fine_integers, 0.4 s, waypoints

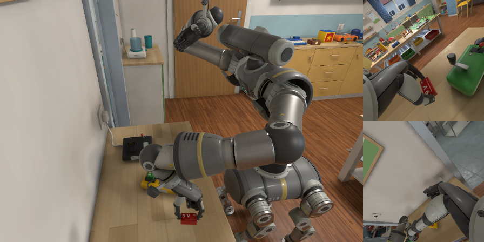R 507 -26 453, 32 94 -13, 83 -34 -43, 81, tips 13 -10 103, 18 89 104, 3 90 105, -11 90 102, -24 88 86. L 588 442 75, 4 19 -98, 98 -21 0, 26, tips 13 -11 105, 12 -63 105, 6 -36 53, -8 -34 49, -18 -34 44. Camera 682 820 633, -15 -83 -53, -98 18 0
50745,-2586,45255,-16832,-7042,-10543,8060,1252,-1035,10329,1775,8899,10427,330,8962,10528,-1055,8990,10218,-2367,8784,8576,58842,44214,7458,-23399,-18931,-2330,2609,1265,-1124,10469,1221,-6344,10528,558,-3642,5350,-843,-3403,4887,-1821,-3361,4417

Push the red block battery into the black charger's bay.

50789,-2550,45240,-16841,-7038,-10540,8060,1252,-1034,10329,1776,8898,10428,330,8961,10529,-1056,8989,10218,-2367,8783,8577,58965,39835,13619,-19816,-22399,-1998,1156,1359,-2794,10248,1480,-4796,10228,558,-3725,5303,-843,-3484,4751,-1817,-3449,4361
